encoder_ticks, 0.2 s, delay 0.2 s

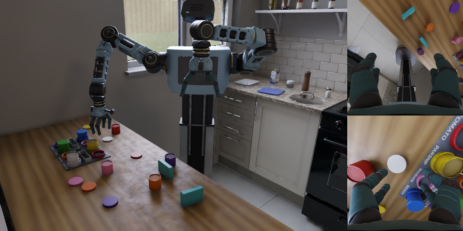R joints 32 126 -84 126 92 -36 17, 184 -506 75, 1 -1 -100, 96 -28 1, 69, tips 19 -42 131, 19 43 131, -19 42 131, -19 -42 131. L joints 118 12 -96 73 -64 98 -30, 484 19 379, 0 0 -100, 0 -100 0, 112, tips 19 66 131, 19 -66 131, -19 -66 131, -19 66 131. Torso joints 812. Base. Camera 1446 32 648, -93 -11 -35, -11 99 0
2407,3487,1091,3485,3094,1639,2245,69,19,-42,131,19,43,131,-19,42,131,-19,-42,131,3391,2190,952,2874,1322,3165,1712,112,19,66,131,19,-66,131,-19,-66,131,-19,66,131,812,0,0,2048

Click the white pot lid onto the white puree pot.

2372,3440,1038,3502,2963,1709,2362,69,19,-43,131,19,43,131,-19,43,131,-19,-43,131,3390,2191,952,2875,1321,3164,1712,112,19,66,131,19,-66,131,-19,-66,131,-19,66,131,812,0,0,2048
